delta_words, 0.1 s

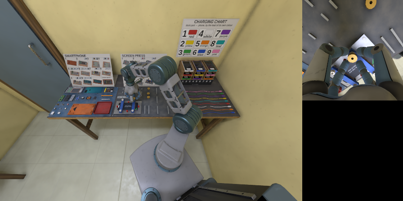R -145 649 534, 0 100 0, -1 0 -100, 33, tips 0 -26 157, 26 0 157, 0 26 157, -26 0 158. Base. Head -27 52. Camera 717, 0 79 62, 100 0 0

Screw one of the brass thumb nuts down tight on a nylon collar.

R right 0 ccw 28 open 1t500500500i500500500m500500500r500500500 B500500500
